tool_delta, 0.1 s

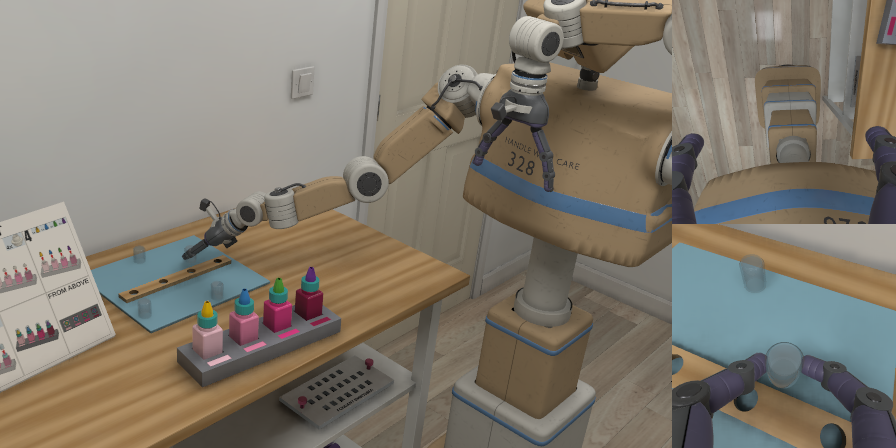R -290 923 1694, -67 68 30, 41 0 91, 22, tips 0 -19 145, 0 19 146. L 352 504 1300, 0 100 0, -71 0 70, 126, tips 0 75 146, 0 -74 147. Base. Camera 973, 3 44 90, 100 -7 0

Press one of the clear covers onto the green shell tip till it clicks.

R502486464507500494485t500526488i500464481 B500500500
